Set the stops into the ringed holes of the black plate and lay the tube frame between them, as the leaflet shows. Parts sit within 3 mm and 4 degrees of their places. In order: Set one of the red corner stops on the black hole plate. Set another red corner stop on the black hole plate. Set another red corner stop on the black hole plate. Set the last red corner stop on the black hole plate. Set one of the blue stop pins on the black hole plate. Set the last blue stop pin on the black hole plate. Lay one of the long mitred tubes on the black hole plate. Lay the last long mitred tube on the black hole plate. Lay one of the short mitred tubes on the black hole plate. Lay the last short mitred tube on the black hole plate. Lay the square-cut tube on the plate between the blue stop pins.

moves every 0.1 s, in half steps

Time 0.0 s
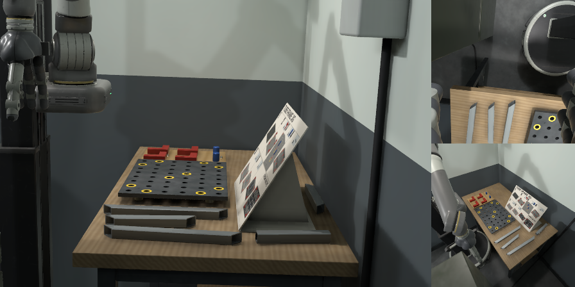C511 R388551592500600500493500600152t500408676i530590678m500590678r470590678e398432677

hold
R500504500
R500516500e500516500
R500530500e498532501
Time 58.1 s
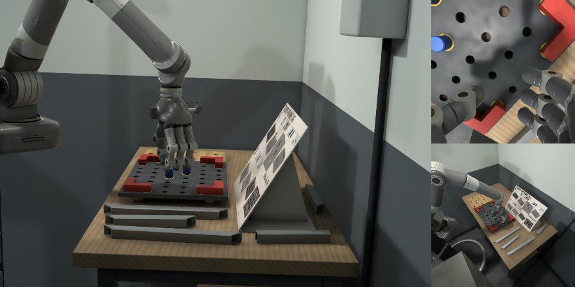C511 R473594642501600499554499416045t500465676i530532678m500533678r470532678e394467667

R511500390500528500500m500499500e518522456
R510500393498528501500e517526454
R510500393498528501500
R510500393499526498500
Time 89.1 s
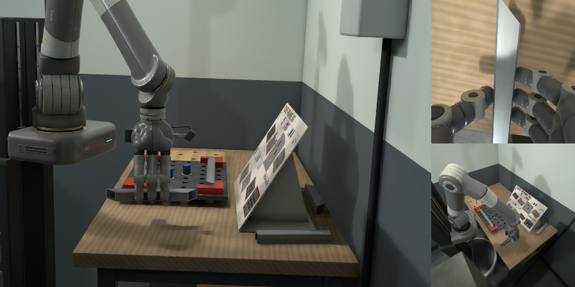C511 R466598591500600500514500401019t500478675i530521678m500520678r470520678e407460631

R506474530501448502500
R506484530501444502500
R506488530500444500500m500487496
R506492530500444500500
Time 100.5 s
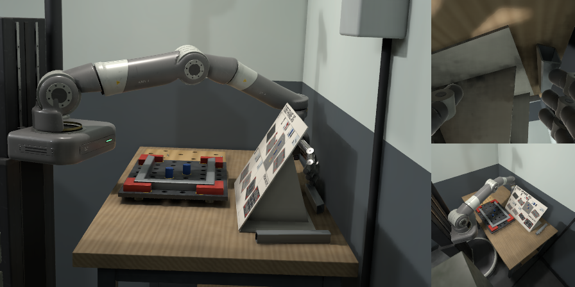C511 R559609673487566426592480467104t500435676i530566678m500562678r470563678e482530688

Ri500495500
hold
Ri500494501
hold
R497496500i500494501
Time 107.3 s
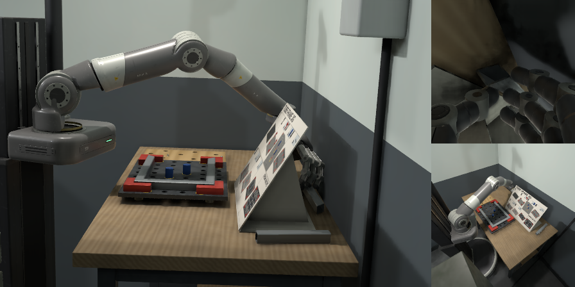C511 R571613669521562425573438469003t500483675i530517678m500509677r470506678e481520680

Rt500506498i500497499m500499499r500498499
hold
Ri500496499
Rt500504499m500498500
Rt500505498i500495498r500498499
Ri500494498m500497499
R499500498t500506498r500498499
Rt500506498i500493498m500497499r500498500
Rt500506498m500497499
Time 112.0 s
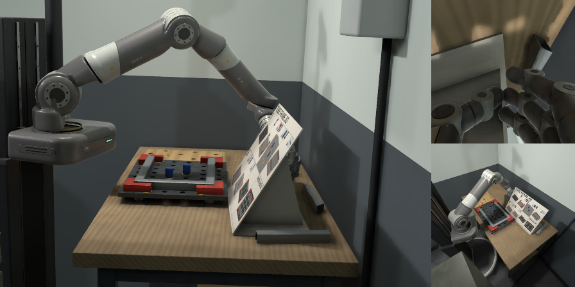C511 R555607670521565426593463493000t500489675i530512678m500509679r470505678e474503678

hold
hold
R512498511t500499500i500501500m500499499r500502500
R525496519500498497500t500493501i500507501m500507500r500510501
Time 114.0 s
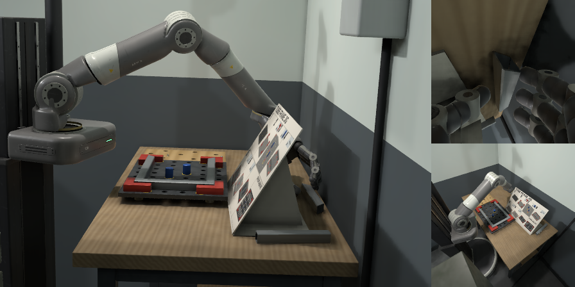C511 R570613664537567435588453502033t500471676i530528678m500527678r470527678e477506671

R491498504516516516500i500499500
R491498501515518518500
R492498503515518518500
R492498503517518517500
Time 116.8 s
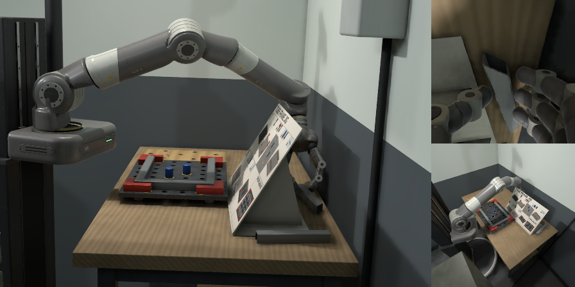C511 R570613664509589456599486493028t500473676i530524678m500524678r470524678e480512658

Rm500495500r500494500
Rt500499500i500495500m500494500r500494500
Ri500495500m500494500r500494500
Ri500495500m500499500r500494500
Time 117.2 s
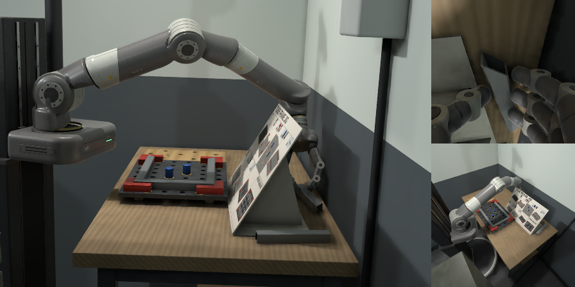C511 R570613664509589456599486493024t500472676i530518678m500519679r470517679e480512658

Ri500495500r500494500
Ri500495500r500494500
Ri500495500r500494500
Ri500494500r500494500
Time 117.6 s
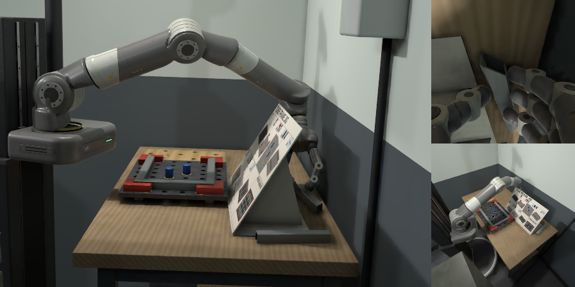C511 R570613664509589456599486493025t500472676i530513679m500520679r470510679e480512658

Rt500501499i500499499m500498499r500499499
Rt500508498i500497498m500495498r500497498
Rt500517494i500493496m500491497r500493496
Rt500524491i500488495m500487496r500489495
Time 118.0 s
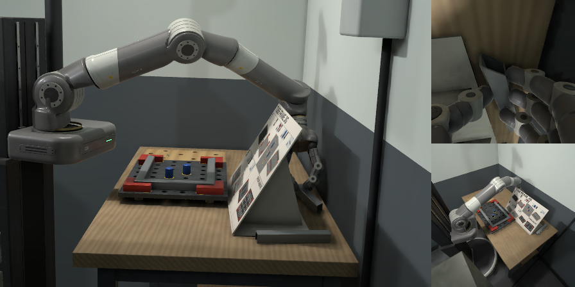C511 R570613664509589456599486493018t500476675i530512678m500518677r470504676e480512658

Ri500487495m500488496
Rt500522491i500484493m500485494r500494497
Ri500482492m500484494r500497498
Rt500520491i500479491m500482493r500496499
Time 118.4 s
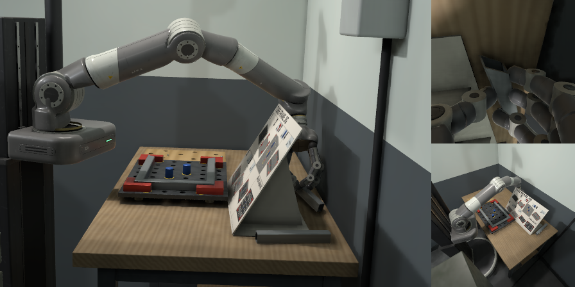C511 R570613664510589456599486493014t500480674i530514679m500518678r470497672e480511659

hold
R497502507
R496500515
R495498528
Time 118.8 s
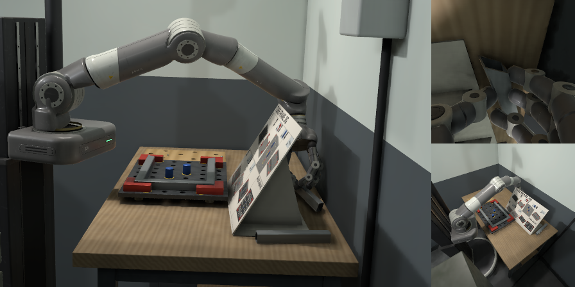C511 R569613666510589456599486493013t500481673i530513679m500517677r470494672e480511659

R494498536
R495500538
R495500538503500500500
R494500536
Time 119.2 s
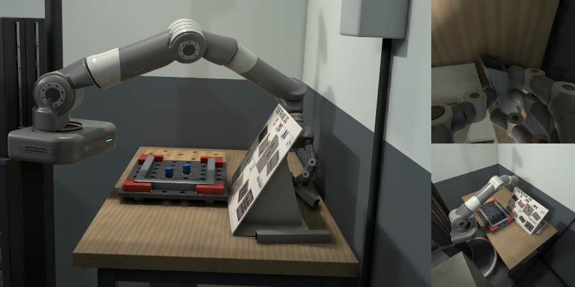C511 R568613675509589456599486493013t500481673i530513679m500517677r470494672e480512664

R494500536
R494500533
R496500525t500519492i500478489
R499500516
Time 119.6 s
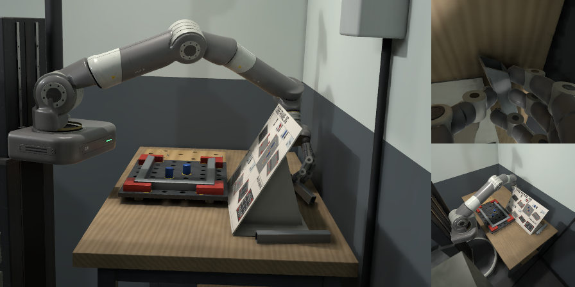C511 R567613681509589456599486493013t500481673i530513679m500517677r470494672e480512668

hold
R498500501
hold
R500500500
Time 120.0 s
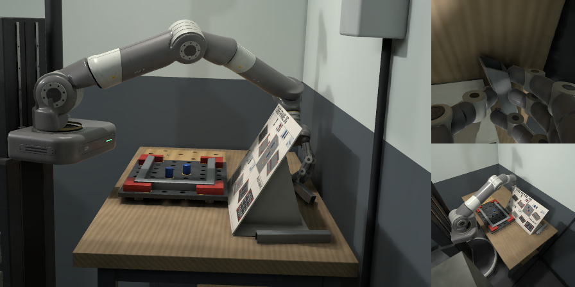C511 R567613682509589456599486493013t500481673i530513679m500517677r470494672e480512668

R500500507
R498500518
R494500533
R492500545e501510519
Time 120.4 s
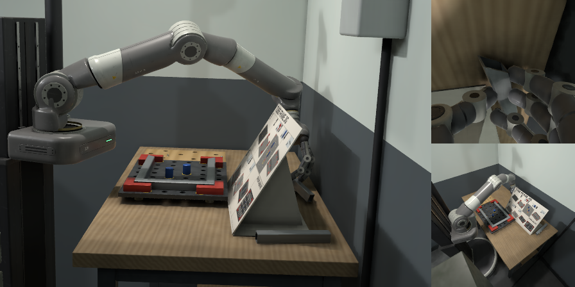C511 R566613687509589456599486493013t500481673i530513679m500517677r470494672e480513671

R492500552e502512523
R492500555t500518493e501512529
R491500557503498500500
R490500556503494500500
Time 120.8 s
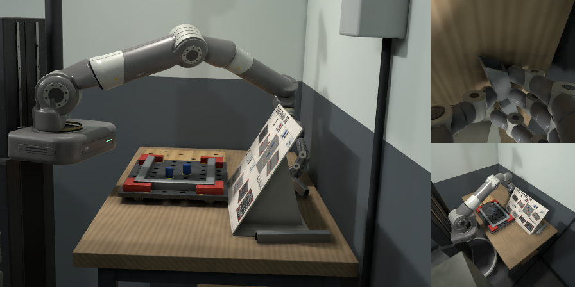C511 R564613699510590457599486494013t500480674i530513679m500517677r470494672e480516677

R489500554502492499500
R489500554500490500500
R489500554501488502500
R488500552503488500500i500477488
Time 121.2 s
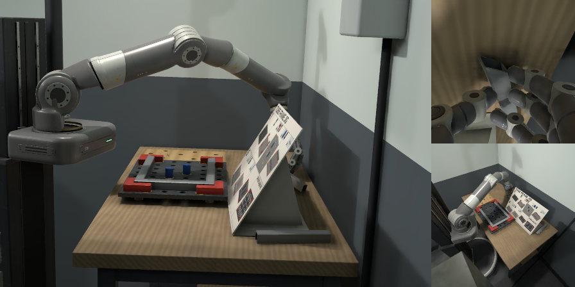C511 R562613711513589457599486502013t500480674i530513679m500517677r470494672e479516684

R485500552502488499500
R485500555500486500500
R485500552501488502500
R485500548503490500500
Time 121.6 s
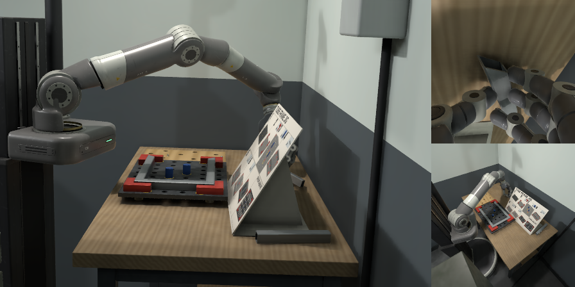C511 R559613722517589458598486511013t500480674i530513679m500516677r470494672e478516689

R486500539
R489500530501496502500
R495500518500498500500t500509497i500488495m500491497
Rt500501500i500500501m500500501e502504496
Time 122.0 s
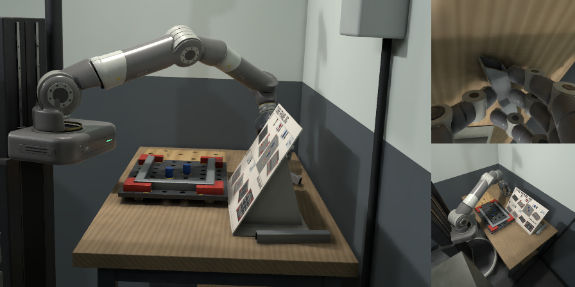C511 R557613728519589459598486513014t500480674i530513679m500516677r470494672e476517693

Rt500499500i500502500m500502500r500502500
Rt500497500i500502500m500503500r500503501
Rt500496500i500503499m500504500r500505501
Rt500491500i500511498m500509500r500515502
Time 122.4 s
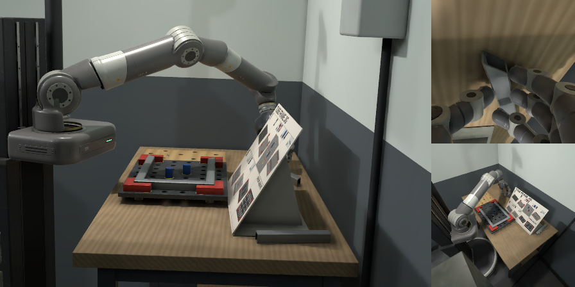C511 R557613728518589459598486513021t500476675i530517679m500520678r470498673e477517692

Rt500482500i500518498m500515500r500531504
Rt500486501i500516499m500512500r500528504
Rt500493501r500523503
Rt500500501i500503500r500512502
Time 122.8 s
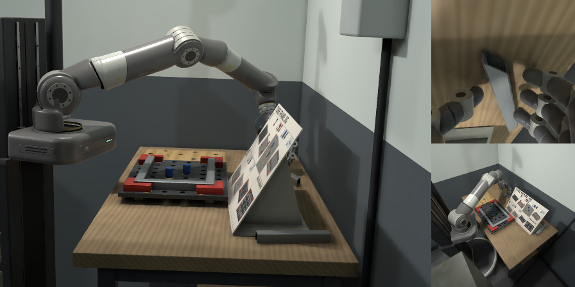C511 R557613728518589459598486513047t500462675i530533678m500533678r470528677e477517692

Rr500507501
R500498500
hold
hold
R499492498t500502500r500499500
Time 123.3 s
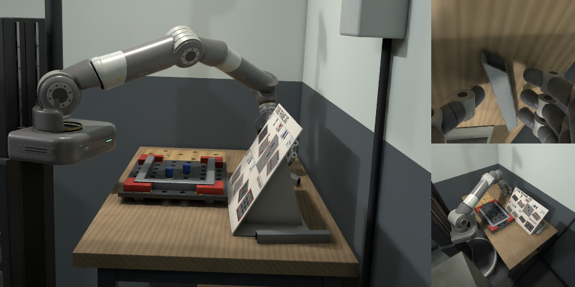C511 R557613728518589459598486513046t500464676i530534678m500533678r470533678e477517692

R499478498t500505499i500498500m500498500r500498500
R501468494505496504500t500502500i500499500m500499500r500499500
R504464488515492507500t500499500
R508468477522488511500t500499500r500501500
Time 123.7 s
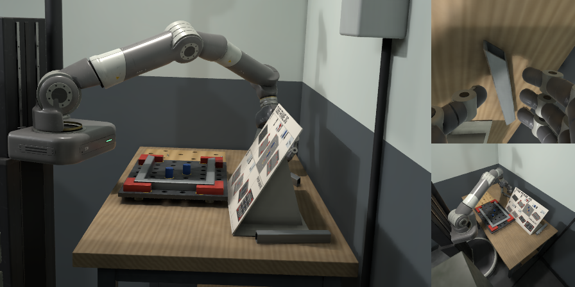C511 R557607727517592464598487516042t500466676i530533678m500532678r470532678e476512688

R510478469526486513500t500499500
R511488468525486514500
R511494470525486514500
R513494469525486514500
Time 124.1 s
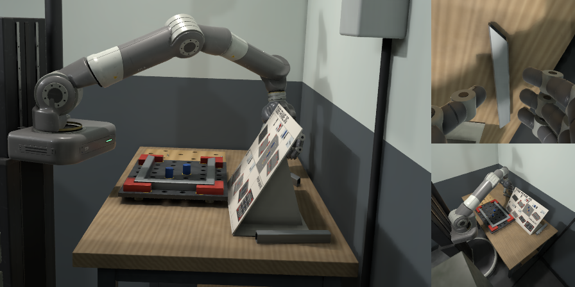C511 R560603721511598483597494525043t500466676i530533678m500532678r470532678e478509673

R514494464523486516500
R513496466520486515500
R509498471515490511500
R506498481509494506500
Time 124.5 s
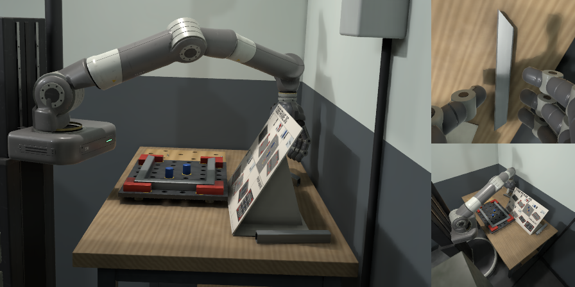C511 R562602714501600499594499534043t500466676i530533678m500532678r470532678e480512663

hold
hold
hold
hold
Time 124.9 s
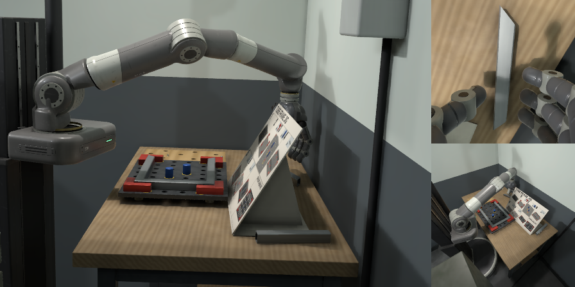C511 R562602714500600500594500535043t500466676i530533678m500532678r470532678e480512662

R500516500
R500534503498502501500
R498550504
R500552503500502500500t500504500i500496500m500497500r500497500e511528495
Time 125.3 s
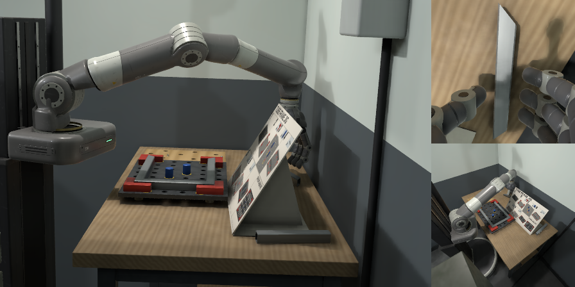C511 R562609714500600499594501534043t500466676i530533678m500532678r470532678e482515663

R498542501m500496500r500496500
R500528500t500508500i500492500m500492500r500492500
R500514500t500511500i500489500m500489500r500489500
R500504500t500502500i500499500m500499500r500499500
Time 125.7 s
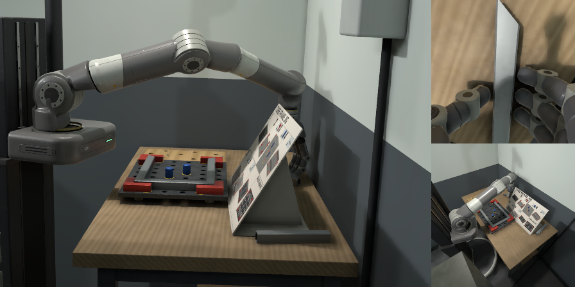C511 R562616714500600500594500533029t500473676i530525678m500525678r470525678e483519662

R499502498t500511497i500495499m500495499r500495499
Rt500504500i500496500m500496500r500496500
Ri500496501m500496501r500496501
Rt500502500i500499500m500499500r500499500
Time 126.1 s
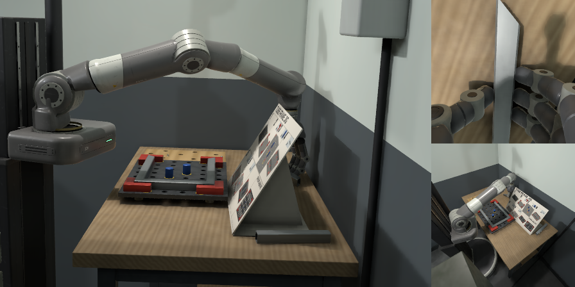C511 R562616714500600500594500533022t500477676i530522678m500522678r470522678e483519662

Rt500513495i500494498m500494498r500495498
R500502500t500523489i500489495m500489495r500490495
R500498500t500522490
R500482500t500523490i500487496m500487496r500488496
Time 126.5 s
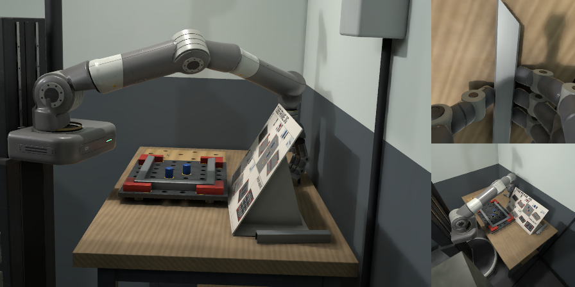C511 R562616714500600500594500533019t500479674i530521678m500521678r470522677e483519662

R500464500t500524489i500486495m500486495r500486495
R500450500t500525489i500485495m500485495
R497444500500502500500
R488434501
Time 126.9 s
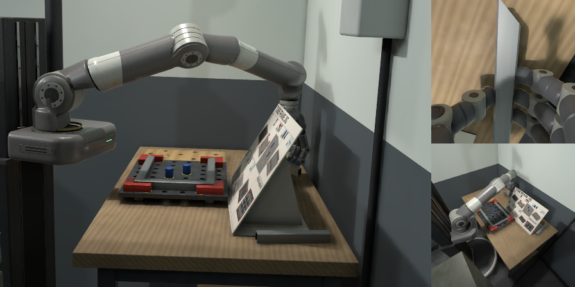C511 R562607714500600500594500533019t500479674i530521678m500521678r470521677e481514662

R475428503500506500500
R451438507500524500500e472444478
R429458511500542500500
R419478510500552500500
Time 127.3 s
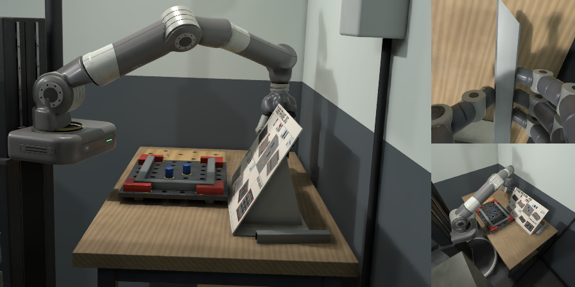C511 R552595716501600500599499516019t500479674i530521678m500521678r470521677e475502658

R416490513501556502500
R416498510501558502500
R418500509500560500500
R418498509500558500500e461454493
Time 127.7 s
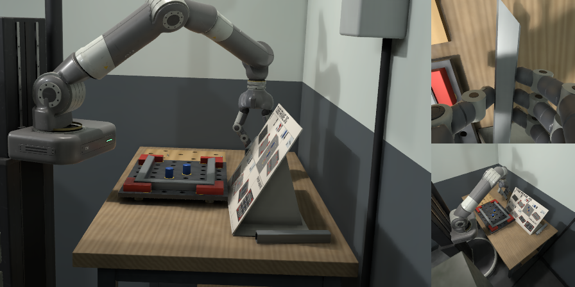C511 R534594718501600500596499472019t500479674i530521678m500521678r470521677e466489655

R418496509500558500500e459458494
R417498507501558502500
R418498509501558502500
R419496506500558500500
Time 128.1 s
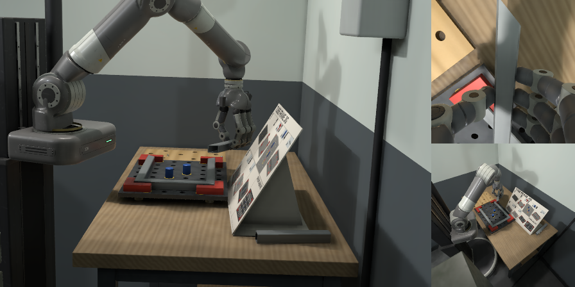C511 R515594720501600499574499433019t500479674i530521678m500521678r470521677e456479655

R417498504498558501500
R416498503498558501500
R419498503500558500500
R418498499500558500500e448464510
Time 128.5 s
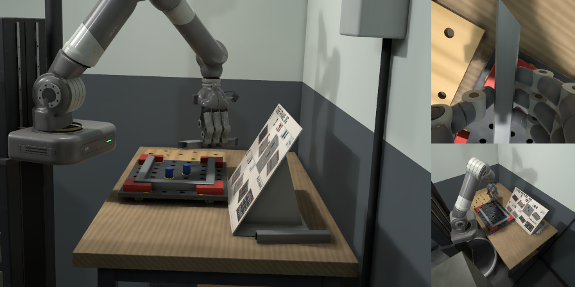C511 R497594721501600498537498407019t500479674i530521678m500521678r470521677e444470658

R418500494500556503500
R417508490500548503500
R421516489500536500500
R449522490500520500500
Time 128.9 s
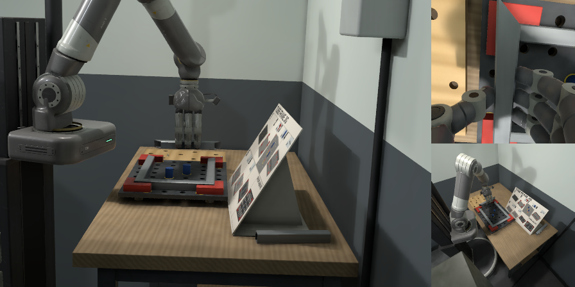C511 R479596719501600498502498400019t500479674i530521678m500521678r470521677e432463661

R477526492
R493518497
hold
R500498500
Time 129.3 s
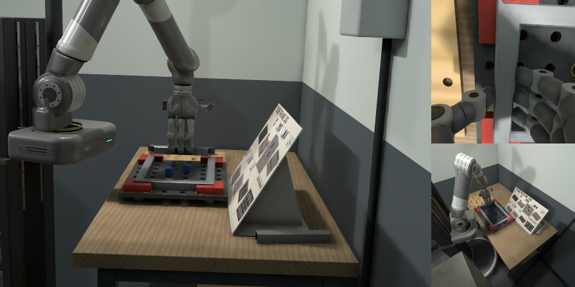C511 R476600718500600498499498400019t500479674i530521678m500521678r470521677e433463662

hold
hold
hold
R500502500
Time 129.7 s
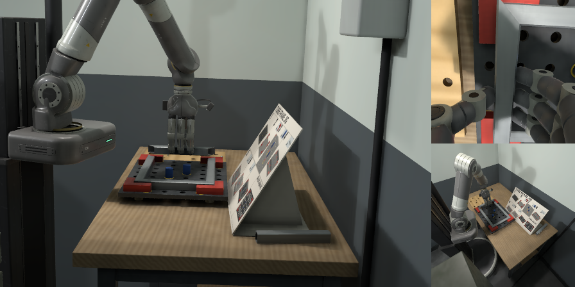C511 R476600718500600498499498400019t500479674i530521678m500521678r470521677e433463661

R501510502
R501512502
R500510500
R499508498
